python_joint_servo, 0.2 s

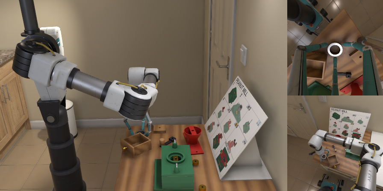R joints 67 16 -91 100 -113 87 -111, 370 76 22, 0 0 -100, 97 26 0, 63, tips 0 -37 200, 34 19 200, -33 19 200. Torso joints 464. Camera 430 -1231 779, -2 92 -40, 100 0 -6
arm.servo_j([1.175, 0.284, -1.585, 1.743, -1.972, 1.514, -1.930])
arm.gripper.move(0.063)
arm.move_thumb(0.000, -0.037, 0.200)
arm.move_index(0.034, 0.019, 0.200)
arm.move_middle(-0.033, 0.019, 0.200)
torso.move(0.464)

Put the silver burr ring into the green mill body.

arm.gripper.move(0.054)
arm.move_thumb(0.000, -0.032, 0.200)
arm.move_index(0.029, 0.017, 0.200)
arm.move_middle(-0.029, 0.016, 0.200)
